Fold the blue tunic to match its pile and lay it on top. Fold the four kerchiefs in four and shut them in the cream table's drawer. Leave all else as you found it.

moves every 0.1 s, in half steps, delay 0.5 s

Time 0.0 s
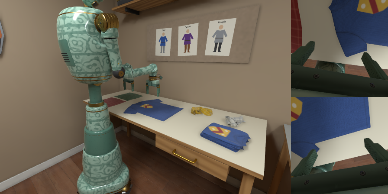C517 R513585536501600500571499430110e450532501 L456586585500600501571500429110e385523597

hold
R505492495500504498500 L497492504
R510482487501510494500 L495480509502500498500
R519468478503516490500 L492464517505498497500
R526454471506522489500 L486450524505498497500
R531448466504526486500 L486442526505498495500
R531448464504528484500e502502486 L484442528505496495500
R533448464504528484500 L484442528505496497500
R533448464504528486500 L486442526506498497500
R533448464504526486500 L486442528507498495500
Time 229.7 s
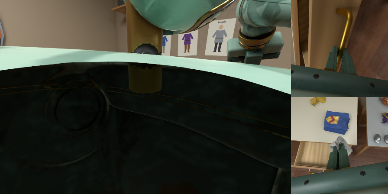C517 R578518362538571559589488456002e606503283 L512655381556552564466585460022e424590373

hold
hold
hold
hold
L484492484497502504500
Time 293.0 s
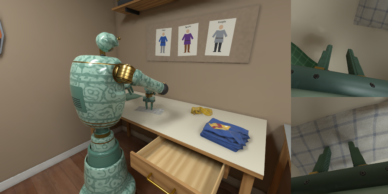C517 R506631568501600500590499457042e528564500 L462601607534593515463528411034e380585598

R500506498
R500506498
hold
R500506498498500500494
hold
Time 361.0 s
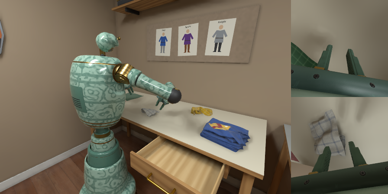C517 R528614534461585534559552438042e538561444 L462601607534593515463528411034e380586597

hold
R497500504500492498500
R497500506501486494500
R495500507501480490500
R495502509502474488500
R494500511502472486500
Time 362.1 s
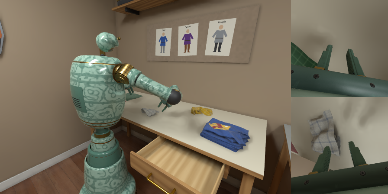C517 R530616533456584532569554452042e538563446 L462601607534593515463528411034e380586597

R496500512502474488500
R496500512502474486500
R496500512504472486500
R496500512502472486500
R496500512502472486497
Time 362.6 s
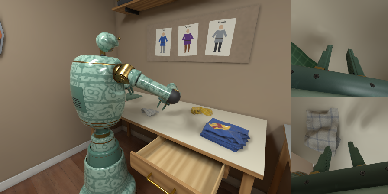C517 R528616536460589523586545474039e538564454 L462601607534593515463528411034e380586597

R496500512502472486500
R497500510502472486500
R496500512502472486500e495510522
R496500512502472488500
R496500512502472488500
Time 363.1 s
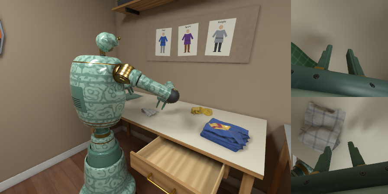C517 R527617540467593515594534499039e538565461 L462601607534593515463528411034e380586597

R496498514502474486497
R496500514502474486500
R496500512502472486500
R498500512504472486500
R498498512504472486500
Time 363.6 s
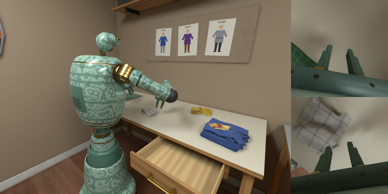C517 R527617543476597509594522525036e538566467 L462601607534593515463528411034e380586598

R498500512502472486500
R496504514500472488500
R494510515499472490500
R494518517497472490500
R494526517495472489500
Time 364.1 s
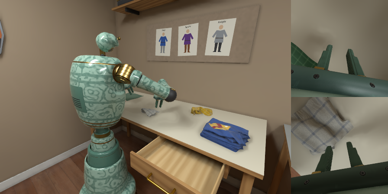C517 R526617547487599506586509550033e537567472 L462601607534593515463528411034e380586598

R496534514495476491500
R497540510495482493500
R497538506499490496500
R498532502
R498520500500500500500
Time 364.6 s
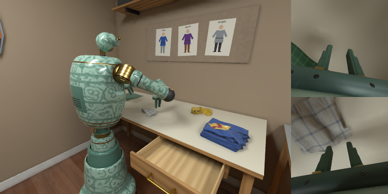C517 R525620551496600503570501571033e534569479 L462601607534593515463528411034e380586598

hold
hold
hold
hold
hold
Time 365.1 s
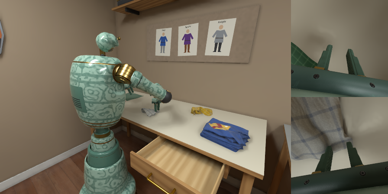C517 R524629553500600500562500579033e531573481 L462601607534593515463528411034e380586598

R500502500
R500504500
R498504500
R498504500
R500506498
R500506498
R500504500500500500497
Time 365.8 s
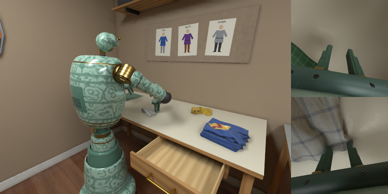C517 R524631553500600500562500579033e531573482 L462601607534593515463528411034e380586598

R498504500500500500492
R498506498
R497506495500500500495
R495504493
R495504493500500500495
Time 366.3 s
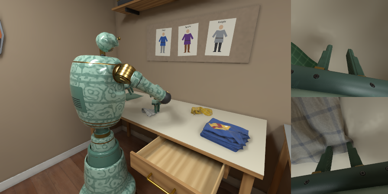C517 R524632553500600500562500579032e530574482 L462601607534593515463528411034e380586597

R495506493
R495506493500500500495
R495504493
R497506494500500500497
R495506493
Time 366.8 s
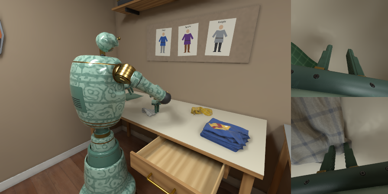C517 R524632553500600500562500579016e530574481 L462601607534593515463528411034e380586597

R495506493498500500495
R495504493
R495504493
hold
R499506496
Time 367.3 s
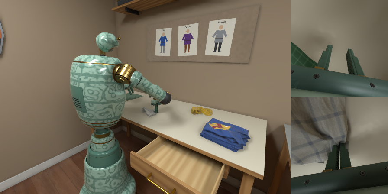C517 R523632552500600500562500579005e530575480 L462601607534593515463528411034e380586597

hold
hold
hold
hold
R498504498
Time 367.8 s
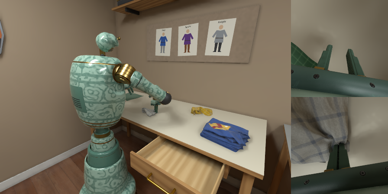C517 R522632551501600500562500579001e530575479 L462601607534593515463528411034e380586597

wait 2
R498492498502500502500 L502496500497504495503
R498478500504500503500 L504494501493510491500
R498458502506502503500 L506492501490516486500
R498444502505504505500 L506490501488520482500
R497440504507502507500 L508486503487520480500
R499440504507502505500 L508486503487520480500
R499440504507502505500 L508486501487520480500
R497440504505504505500 L506486501487522480500
R497438504505504505500 L506486501487522480500
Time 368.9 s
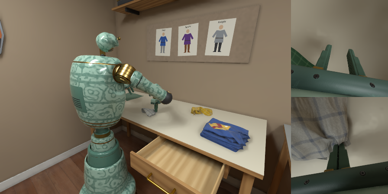C517 R522626551498600503563499578001e533571478 L463599607542590506457526413037e377587596

R497438504507502505500 L506488501486522482500
R499440504507502507500 L506488501486520482500
R497440506507502507500 L508484501487520480500
R493440509511504508500 L508486501491518477500
R492440511513506508500 L508488501496514473503e511518477
